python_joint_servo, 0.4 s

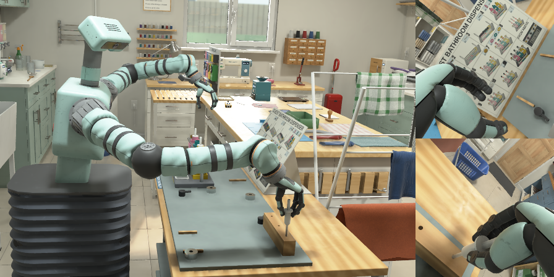R joints 49 71 -28 68 93 -71 22, 603 -500 128, 0 0 -100, 100 0 0, 12, tips 13 24 104, 20 48 106, 6 50 106. L joints 66 91 -40 110 114 -79 42, 500 316 274, 1 0 -100, -94 34 -1, 41, tips 13 -13 104, 20 -66 106, 6 -66 105. Torso joints 248. Base. Camera 156 -1682 631, 17 96 -24, 99 -17 5
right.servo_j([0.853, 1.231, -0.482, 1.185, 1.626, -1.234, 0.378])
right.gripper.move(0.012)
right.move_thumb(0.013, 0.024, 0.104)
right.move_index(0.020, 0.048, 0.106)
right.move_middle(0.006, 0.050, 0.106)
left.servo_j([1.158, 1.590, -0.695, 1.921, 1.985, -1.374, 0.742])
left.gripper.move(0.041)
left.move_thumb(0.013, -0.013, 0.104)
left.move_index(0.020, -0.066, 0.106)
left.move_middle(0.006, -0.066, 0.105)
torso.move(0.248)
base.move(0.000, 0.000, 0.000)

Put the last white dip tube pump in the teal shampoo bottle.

right.servo_j([0.868, 1.239, -0.481, 1.186, 1.637, -1.255, 0.386])
right.gripper.move(0.000)
right.move_thumb(0.014, 0.032, 0.103)
right.move_index(0.020, 0.046, 0.104)
right.move_middle(0.005, 0.046, 0.104)
